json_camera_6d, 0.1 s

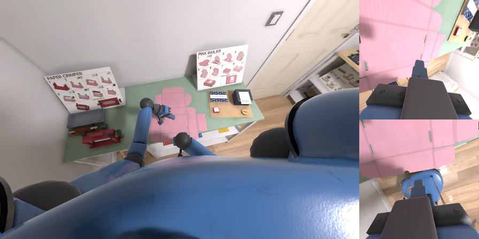R 12 142 787, -1 20 98, 100 -5 2, 0. L -46 -15 847, 62 31 73, 79 -30 -54, 0. Base. Camera 1668, 0 -43 -90
{"right": {"position": [0.012, 0.142, 0.787], "rotation": [-0.050, -0.979, 0.199, 0.999, -0.047, 0.020], "gripper": 0.000}, "left": {"position": [-0.046, -0.015, 0.847], "rotation": [-0.055, -0.901, 0.430, 0.786, -0.305, -0.538], "gripper": 0.000}, "base": [0.000, 0.000, 0.000]}

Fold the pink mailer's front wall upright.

{"right": {"position": [0.006, 0.145, 0.792], "rotation": [-0.050, -0.979, 0.199, 0.999, -0.047, 0.019], "gripper": 0.001}, "left": {"position": [-0.044, -0.017, 0.854], "rotation": [-0.055, -0.901, 0.430, 0.786, -0.305, -0.538], "gripper": 0.000}, "base": [0.000, 0.000, 0.000]}
